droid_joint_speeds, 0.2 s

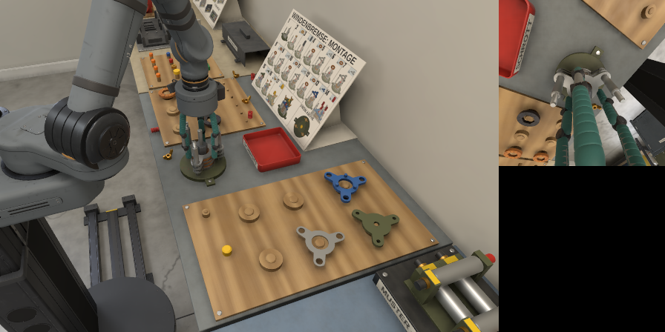R joints 45 -85 30 125 -7 30 51, 403 86 914, -1 0 -100, -31 -95 0, 64. Torso joints 796. Base. Camera 247 -659 1549, 27 68 -68, 93 -36 1

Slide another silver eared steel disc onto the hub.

[0.00, 0.00, 0.00, 0.00, 0.00, 0.00, 0.00, 0.43, 0.000, 0.000, 0.000, 0.00]
